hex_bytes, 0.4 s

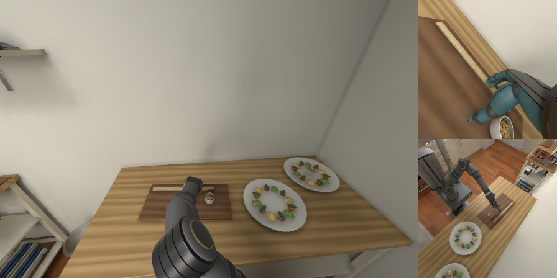R -83 644 500, 1 100 0, -12 0 99, 72, tips 13 -3 104, 20 82 106, 5 82 105. Base. Camera 688, 0 52 85, 100 0 0

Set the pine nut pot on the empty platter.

8157FF8278008008001AA800800800800800800800800800800800800
